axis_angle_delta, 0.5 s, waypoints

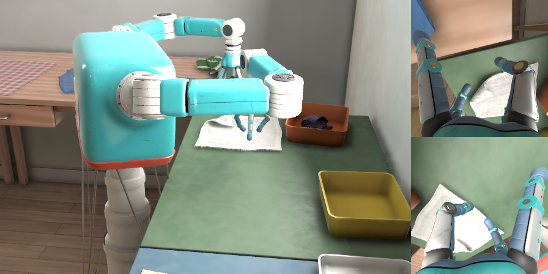R 389 -73 901, 0 0 -100, -92 40 0, 31, tips 0 -23 123, 95 0 110, 0 22 123, -95 0 109. L 459 315 906, 1 0 -100, 99 14 1, 63, tips 0 43 123, 94 0 111, 0 -33 124, -93 0 111. Base. Camera -155 -1454 1545, 25 87 -42, 96 -28 0

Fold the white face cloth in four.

right position: -1.1 6.2 -1.0; rotation: 0.03 0.00 1.00 9.4; gripper: 3.1; thumb: 0.0 0.0 0.0; index: 0.2 0.0 -0.2; middle: 0.0 0.0 0.0; ring: -0.1 0.0 0.0
left position: 0.9 -8.6 -1.6; rotation: 0.01 0.01 -1.00 19.7; gripper: 2.5; thumb: 0.0 -1.9 -0.3; index: 0.3 0.0 -0.3; middle: 0.0 2.2 -0.5; ring: -0.3 0.0 -0.2
base: 0.0 0.0 0.0
